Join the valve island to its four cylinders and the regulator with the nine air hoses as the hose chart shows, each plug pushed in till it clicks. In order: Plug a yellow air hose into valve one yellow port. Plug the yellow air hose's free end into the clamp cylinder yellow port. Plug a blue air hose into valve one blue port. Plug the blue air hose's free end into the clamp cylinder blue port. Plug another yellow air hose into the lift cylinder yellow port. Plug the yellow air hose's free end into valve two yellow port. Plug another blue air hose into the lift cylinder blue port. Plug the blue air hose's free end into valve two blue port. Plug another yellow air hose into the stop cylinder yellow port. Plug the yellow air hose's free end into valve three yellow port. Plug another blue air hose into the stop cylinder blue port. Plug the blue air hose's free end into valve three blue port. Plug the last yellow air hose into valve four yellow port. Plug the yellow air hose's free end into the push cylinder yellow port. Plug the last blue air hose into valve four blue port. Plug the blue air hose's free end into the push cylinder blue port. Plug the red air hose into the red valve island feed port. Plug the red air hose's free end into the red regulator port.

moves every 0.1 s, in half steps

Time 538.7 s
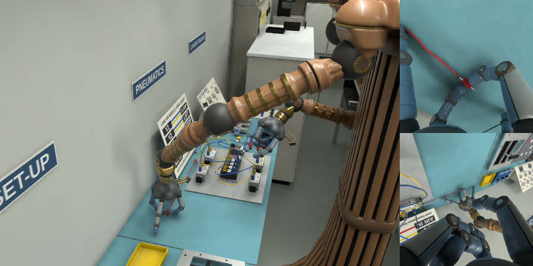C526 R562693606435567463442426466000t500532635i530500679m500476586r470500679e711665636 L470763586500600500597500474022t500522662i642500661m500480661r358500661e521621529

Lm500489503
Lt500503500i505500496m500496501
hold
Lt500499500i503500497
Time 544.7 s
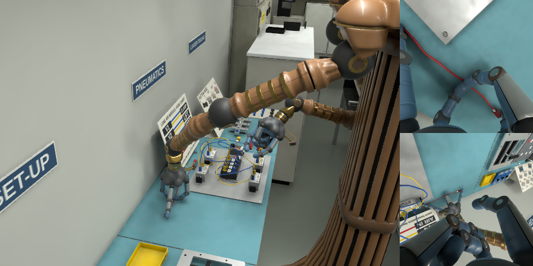C526 R562693606435567463442426466000t500532635i530500679m500476586r470500679e710665636 L477764614500600500598500482000t500507664i642500661m500493664r359500662e525625553

Li492500507r509500507
Li492500506r506500504
Lt500478478i492500506r505500504
Li491500507r505500504
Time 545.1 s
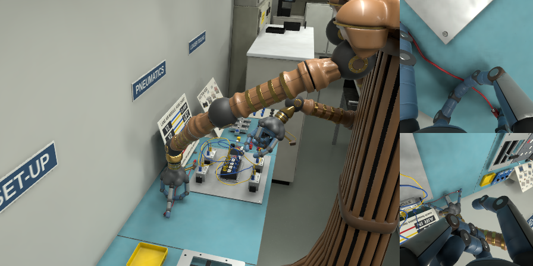C526 R562693606435567463442426466000t500532635i530500679m500476586r470500679e710665636 L477764614500600500598500482000t500507664i637500665m500493664r366500667e525625552

hold
L503506498i493500505
L503502498
L503486498r505500503
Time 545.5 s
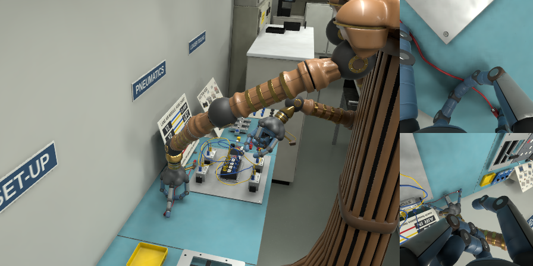C526 R562693606435567463442426466000t500532635i530500679m500476586r470500679e710665636 L477764615500600500598500482000t500507664i636500666m500493664r368500669e525625552

L502468496500498500500
L499454491500496500500
L498448485500492500500i497500502
L497442476500488500500
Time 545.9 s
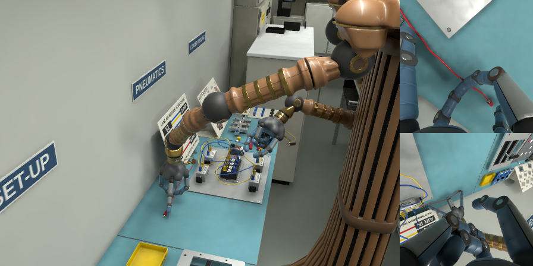C526 R562693606435567463442426466000t500532635i530500679m500476586r470500679e711665636 L477754612500600500599500486000t500507664i629502671m500493664r377500675e520617546

L494432471500482500500i498499501
L490418464500478500500
L489410460499474498500i499497501
L488404458501474497500i497497502
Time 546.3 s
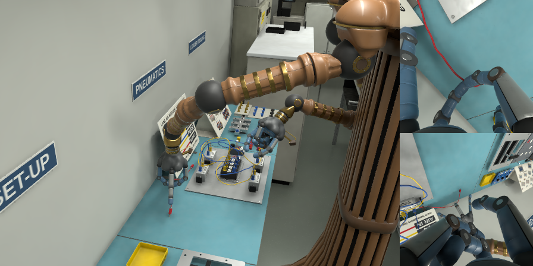C526 R562693606435567463442425466000t500532635i530500679m500476586r470500679e711664636 L475737604499600500600501503000t500507664i628501672m500493664r377500675e513603534

L488404458501474497500i498499501
L490404457499474498500i501500499
L491402459499474498500i501500499
L491402459499474498500i498500501
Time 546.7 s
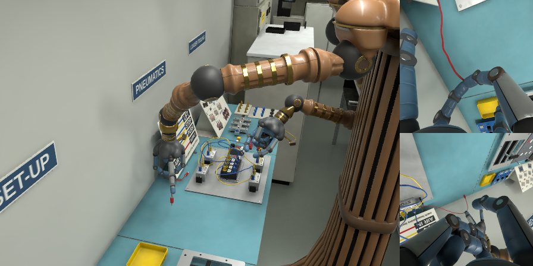C526 R562693606435567463442425466000t500532635i530500679m500476586r470500679e711664636 L472716595499600500598501522000t500507664i626500673m500493664r377500675e510587520

L494404457499472498500i496500502
L502412458501470497500
R499502498 L513420461501468497500i497500501
R485514491500502500500 L524436466499470498500i497500501
